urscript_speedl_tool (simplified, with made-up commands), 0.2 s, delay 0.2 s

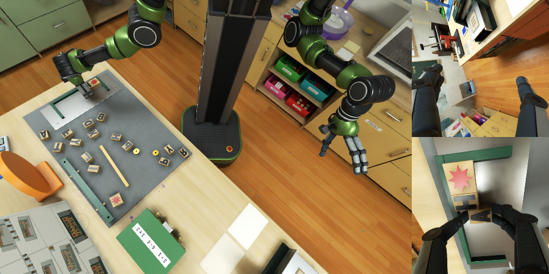R -496 835 589, 1 100 0, 70 0 -72, 35, tips 0 -26 145, 12 25 147, -12 26 146. L 494 568 194, 15 62 -77, -11 78 61, 126, tips 0 75 145, 12 -74 147, -12 -74 147. Base. Camera 869, 10 91 41, 99 -10 0

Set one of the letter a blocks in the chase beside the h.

right: speedl(in_tool([0.000, 0.000, 0.000, 0.00, 0.00, 0.00]), a=5)
right: rq_move(168)
right: set_thumb([0.000, -0.014, 0.000])
right: set_index([0.000, 0.015, 0.000])
right: set_middle([0.000, 0.015, 0.000])
left: speedl(in_tool([0.000, 0.000, 0.000, 0.00, 0.00, 0.00]), a=5)
left: rq_move(0)
left: set_thumb([0.000, 0.000, 0.000])
left: set_index([0.000, 0.000, 0.000])
left: set_middle([0.000, 0.000, 0.000])
set_base([0.000, 0.000, 0.00])
